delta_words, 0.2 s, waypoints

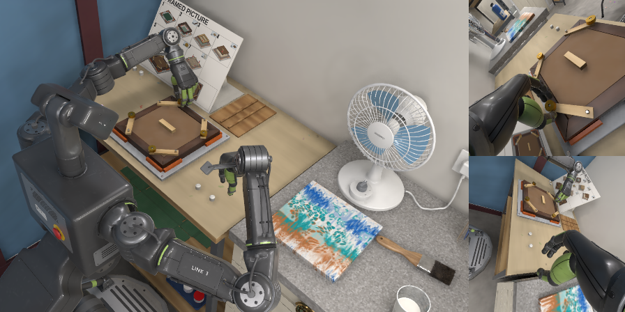R 65 994 902, 0 100 0, -27 0 96, 31, tips 15 24 124, 23 70 125, 6 70 125, -10 41 66, -21 39 59. L -99 1128 1422, 0 100 0, -60 0 80, 27, tips 16 -26 124, 24 -67 125, 6 -68 125, -10 -40 62, -21 -39 56. Base. Camera 1191, 6 70 71, 100 -8 0

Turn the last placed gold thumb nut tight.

R right 0t500500500i501500500m499500500r500500500l499500499 L up 1 ccw 10 open 1t500500500i500500500m500500500r500501502l500501502 B500500500
